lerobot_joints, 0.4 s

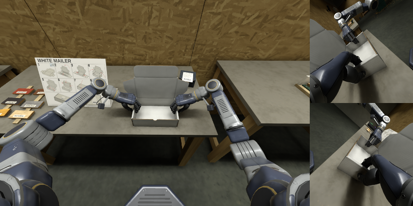R joints 33 49 -46 66 81 -90 -74, 529 -131 48, 2 21 -98, 3 98 21, 4, tips 16 43 122, 22 62 124, 6 63 123, -11 43 57, -22 42 51. L joints 41 68 -83 64 115 -70 -77, 535 123 50, 1 -21 -98, -1 98 -21, 4, tips 16 -41 123, 23 -59 123, 6 -60 123, -10 -43 56, -22 -42 51. Torso joints 532. Base. Head 0 48. Camera 109 0 592, 67 0 -74, 0 -100 0
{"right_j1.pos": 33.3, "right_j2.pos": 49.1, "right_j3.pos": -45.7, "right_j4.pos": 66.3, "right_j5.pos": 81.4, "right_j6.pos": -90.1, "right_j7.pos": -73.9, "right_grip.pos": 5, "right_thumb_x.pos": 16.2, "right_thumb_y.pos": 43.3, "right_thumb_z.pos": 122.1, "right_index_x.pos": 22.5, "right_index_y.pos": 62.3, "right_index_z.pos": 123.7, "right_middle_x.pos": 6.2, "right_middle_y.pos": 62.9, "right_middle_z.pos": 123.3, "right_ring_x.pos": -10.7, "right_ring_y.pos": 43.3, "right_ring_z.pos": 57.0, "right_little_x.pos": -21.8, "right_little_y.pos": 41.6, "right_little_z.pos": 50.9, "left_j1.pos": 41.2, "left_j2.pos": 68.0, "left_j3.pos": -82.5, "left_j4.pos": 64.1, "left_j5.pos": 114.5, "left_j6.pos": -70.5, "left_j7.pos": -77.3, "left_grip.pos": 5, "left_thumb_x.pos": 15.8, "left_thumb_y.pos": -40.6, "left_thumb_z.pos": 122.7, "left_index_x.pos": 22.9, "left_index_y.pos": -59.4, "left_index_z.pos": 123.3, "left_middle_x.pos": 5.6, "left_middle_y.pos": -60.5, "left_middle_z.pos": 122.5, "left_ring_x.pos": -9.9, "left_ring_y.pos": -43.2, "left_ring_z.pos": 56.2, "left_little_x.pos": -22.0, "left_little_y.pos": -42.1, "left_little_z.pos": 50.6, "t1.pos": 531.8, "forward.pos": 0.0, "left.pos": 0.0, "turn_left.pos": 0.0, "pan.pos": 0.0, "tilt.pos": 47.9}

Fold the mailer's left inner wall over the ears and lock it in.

{"right_j1.pos": 32.4, "right_j2.pos": 49.4, "right_j3.pos": -45.8, "right_j4.pos": 64.5, "right_j5.pos": 81.6, "right_j6.pos": -89.9, "right_j7.pos": -74.2, "right_grip.pos": 0, "right_thumb_x.pos": 18.8, "right_thumb_y.pos": 64.9, "right_thumb_z.pos": 111.2, "right_index_x.pos": 21.4, "right_index_y.pos": 52.3, "right_index_z.pos": 120.0, "right_middle_x.pos": 5.7, "right_middle_y.pos": 54.8, "right_middle_z.pos": 119.7, "right_ring_x.pos": -10.7, "right_ring_y.pos": 42.9, "right_ring_z.pos": 56.1, "right_little_x.pos": -21.4, "right_little_y.pos": 41.7, "right_little_z.pos": 51.0, "left_j1.pos": 39.8, "left_j2.pos": 65.6, "left_j3.pos": -82.8, "left_j4.pos": 60.8, "left_j5.pos": 113.9, "left_j6.pos": -70.1, "left_j7.pos": -79.8, "left_grip.pos": 0, "left_thumb_x.pos": 19.0, "left_thumb_y.pos": -66.5, "left_thumb_z.pos": 110.3, "left_index_x.pos": 21.8, "left_index_y.pos": -50.9, "left_index_z.pos": 120.2, "left_middle_x.pos": 5.3, "left_middle_y.pos": -53.8, "left_middle_z.pos": 119.6, "left_ring_x.pos": -9.9, "left_ring_y.pos": -42.2, "left_ring_z.pos": 56.3, "left_little_x.pos": -21.5, "left_little_y.pos": -41.4, "left_little_z.pos": 51.1, "t1.pos": 530.5, "forward.pos": 0.0, "left.pos": 0.0, "turn_left.pos": 0.0, "pan.pos": 0.0, "tilt.pos": 47.9}
